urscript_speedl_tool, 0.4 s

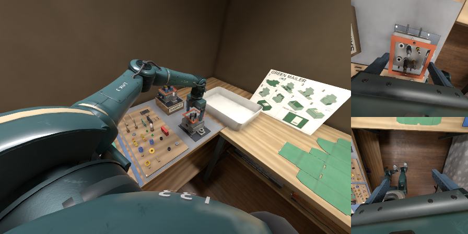R 452 87 -8, 0 100 0, 79 0 -62, 110. L 113 468 545, -1 100 0, 60 0 -80, 99. Base. Head 38 42. Camera 579, 0 67 74, 100 0 0

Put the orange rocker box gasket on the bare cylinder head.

speedl(in_tool([0.000, 0.000, 0.000, 0.00, 0.00, 0.00]), a=5) # right
rq_move(0) # right
speedl(in_tool([0.001, 0.001, 0.028, 0.00, 0.00, 0.00]), a=5) # left
rq_move(30) # left
set_base([0.000, 0.000, 0.000])
set_head([0.00, 0.00])
